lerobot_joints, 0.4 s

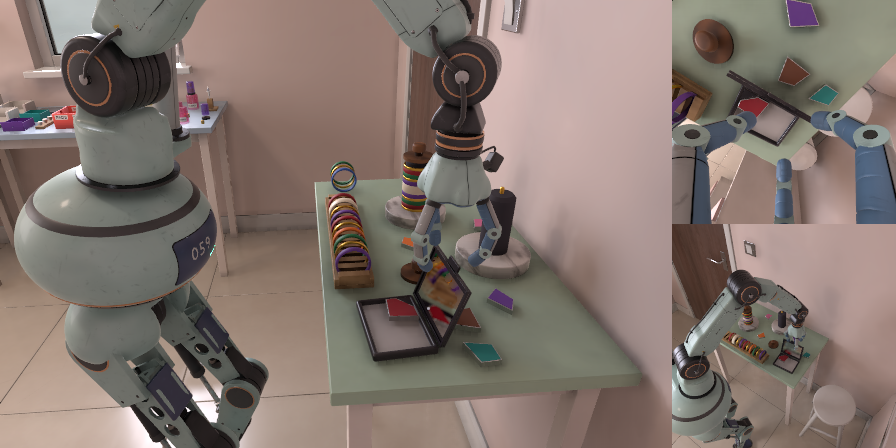R joints 8 34 98 2 42 59, 501 -67 147, -1 1 -100, 39 -92 -1, 65, tips 0 -40 146, 35 20 147, -35 20 147. Torso joints 287. Base. Camera 480 -665 494, -20 86 -46, 98 22 -2
{"j1.pos": 7.5, "j2.pos": 33.8, "j3.pos": 97.6, "j4.pos": 1.7, "j5.pos": 42.4, "j6.pos": 58.5, "grip.pos": 46, "thumb_x.pos": 0.0, "thumb_y.pos": -40.5, "thumb_z.pos": 146.2, "index_x.pos": 34.7, "index_y.pos": 20.0, "index_z.pos": 146.6, "middle_x.pos": -35.0, "middle_y.pos": 20.4, "middle_z.pos": 147.0, "t1.pos": 287.1, "forward.pos": 0.0, "left.pos": 0.0, "turn_left.pos": 0.0}

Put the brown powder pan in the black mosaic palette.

{"j1.pos": 3.0, "j2.pos": 46.9, "j3.pos": 77.5, "j4.pos": 0.0, "j5.pos": 50.3, "j6.pos": 34.4, "grip.pos": 45, "thumb_x.pos": 0.0, "thumb_y.pos": -40.5, "thumb_z.pos": 146.2, "index_x.pos": 34.9, "index_y.pos": 20.0, "index_z.pos": 146.6, "middle_x.pos": -35.1, "middle_y.pos": 20.3, "middle_z.pos": 146.9, "t1.pos": 287.0, "forward.pos": -0.3, "left.pos": 0.2, "turn_left.pos": 0.0}
